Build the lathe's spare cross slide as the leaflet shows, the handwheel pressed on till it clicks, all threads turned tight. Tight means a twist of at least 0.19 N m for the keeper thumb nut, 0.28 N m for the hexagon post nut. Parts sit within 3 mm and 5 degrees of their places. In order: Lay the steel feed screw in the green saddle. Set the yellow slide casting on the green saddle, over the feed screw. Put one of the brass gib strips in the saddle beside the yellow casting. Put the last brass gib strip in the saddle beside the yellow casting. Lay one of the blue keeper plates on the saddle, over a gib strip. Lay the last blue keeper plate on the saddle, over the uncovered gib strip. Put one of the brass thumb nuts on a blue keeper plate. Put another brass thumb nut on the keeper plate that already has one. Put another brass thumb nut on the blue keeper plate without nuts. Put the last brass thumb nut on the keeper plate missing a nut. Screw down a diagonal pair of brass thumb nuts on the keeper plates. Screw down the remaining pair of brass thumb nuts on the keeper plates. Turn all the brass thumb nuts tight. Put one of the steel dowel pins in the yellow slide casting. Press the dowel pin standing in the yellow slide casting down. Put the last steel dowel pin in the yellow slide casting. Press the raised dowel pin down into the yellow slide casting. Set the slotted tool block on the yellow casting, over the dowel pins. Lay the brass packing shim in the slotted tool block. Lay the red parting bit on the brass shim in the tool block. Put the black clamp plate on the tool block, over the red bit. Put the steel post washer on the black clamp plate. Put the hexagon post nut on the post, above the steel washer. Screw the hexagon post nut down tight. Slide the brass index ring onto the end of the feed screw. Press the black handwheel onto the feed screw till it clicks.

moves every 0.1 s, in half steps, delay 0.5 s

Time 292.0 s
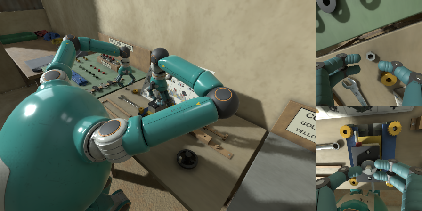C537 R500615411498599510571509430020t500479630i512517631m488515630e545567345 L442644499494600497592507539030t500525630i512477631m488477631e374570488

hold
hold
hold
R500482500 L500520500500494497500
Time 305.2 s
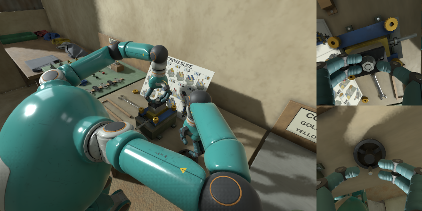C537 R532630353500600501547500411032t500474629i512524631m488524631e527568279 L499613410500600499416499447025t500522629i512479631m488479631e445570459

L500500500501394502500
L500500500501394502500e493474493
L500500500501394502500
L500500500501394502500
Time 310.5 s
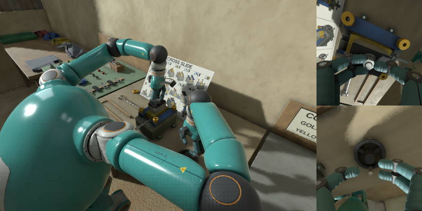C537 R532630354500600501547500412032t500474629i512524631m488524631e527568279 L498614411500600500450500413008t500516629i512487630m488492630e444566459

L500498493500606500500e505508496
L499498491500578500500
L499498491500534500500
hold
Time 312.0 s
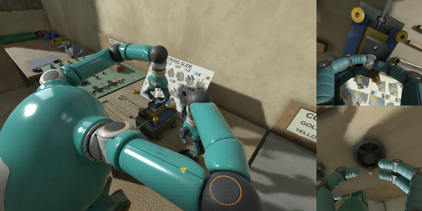C537 R532630354500600501547500411032t500474629i512524631m488524631e527568279 L499614411500600500408500539008t500516629i512487630m488492630e446573460

Lt500501500i500499500m500499500
Lt500502500i500498500m500498500
Lt500503500i500497500m500497500
Lt500504500i500496500m500496500
Lt500506500i500493500m500488500
Lt500503500i500493500m500487499
Lt500501500i500497500
Lm500497500
Lm500501500
L500500497500470500500
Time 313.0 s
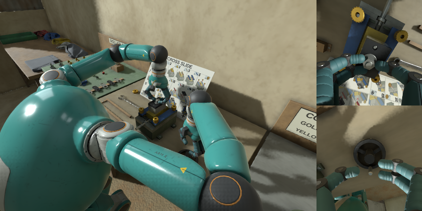C537 R532630354500600501547500411032t500474629i512524631m488524631e527568279 L499614411500600500408500539015t500519629i512484630m488489631e446573460

L498498494500426500500
L498498494500400500500
L500500497500396500500
L500500500500394500500
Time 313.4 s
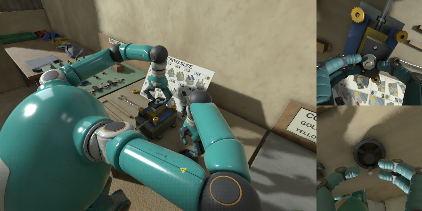C537 R532630354500600501547500411032t500474629i512524631m488524631e527568279 L499614411500600500408500539027t500522629i512479630m488477630e446573460

L500500500500392500500
L500500500500394500500e495476496
L500500500501394502500
L500500500500394500500
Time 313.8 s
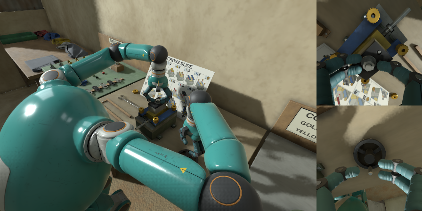C537 R532630353500600501547500411032t500474629i512524631m488524631e527568279 L498614410500600500400500494026t500522629i512479630m488479630e446572460

L501500502502396499500
L498500501500396500500
L500500500500394500500
L500500500500394500500
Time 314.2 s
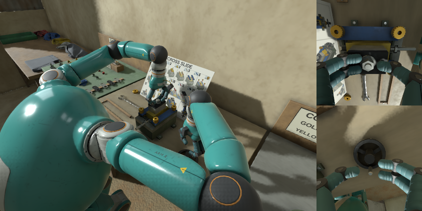C537 R532630354500600501547500411032t500474629i512524631m488524631e527568279 L499614410500600500435500424025t500522629i512479630m488479630e444568459

L500500500501392502500e491470491
L500498500501392502500
L501498502500396500500
L501500502500394500500
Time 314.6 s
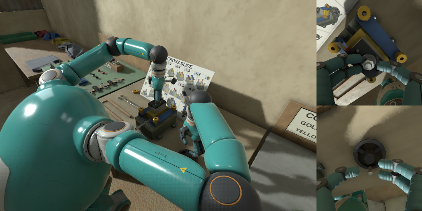C537 R532630354500600501547500411032t500474629i512524631m488524631e527568279 L499614410500600500500500400025t500522629i512479630m488479630e443564459

L500500500500394500500
L500500500500394500500
L500500500502394499500
L500500500501394502500e491470484
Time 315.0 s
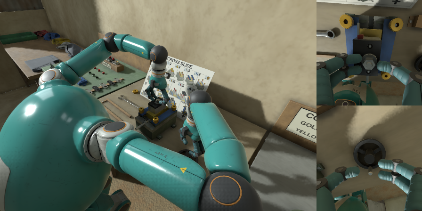C537 R532630354500600501547500411032t500474629i512524631m488524631e527568279 L498614410500600500579500439025t500522629i512479630m488479630e442558457

L501500502500394500500
L501500502500394500500
L498498501500396500500
L500498500500394500500
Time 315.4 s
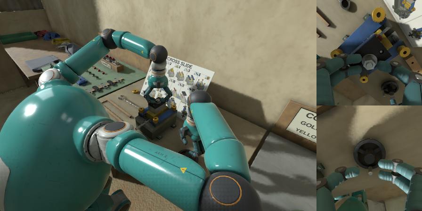C537 R532630354500600501547500411032t500474629i512524631m488524631e527568279 L499614410500600499599500514025t500522629i512479630m488479630e440554456

L500500500500394500500
L500500500500426500500
L500500500500470500500
hold
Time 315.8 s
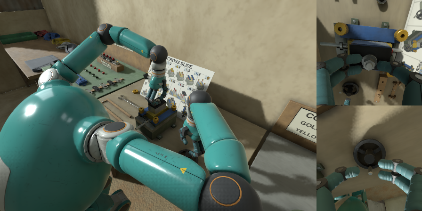C537 R532630353500600501547500411032t500474629i512524631m488524631e527568279 L499614410500600500566500575025t500522629i512479630m488479630e438548453

hold
Lt500499500i500501500m500501500
L500500500500498500500t500495500i500505500m500504500
L500500500500484500500
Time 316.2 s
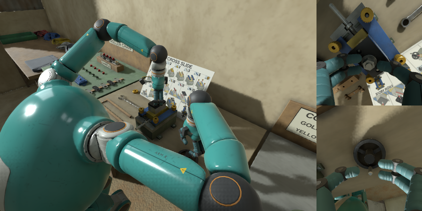C537 R532630353500600501547500411032t500474629i512524631m488524631e527568279 L498614410500600500495500600025t500522629i512479630m488479630e437543449

L500500500502470499500i500505500m500504500
L500500500502476499500t500497500i500505500m500504500
Li500505500m500504500
Lt500502500i500505500m500504500
L500500500500508500500i500499500m500504501
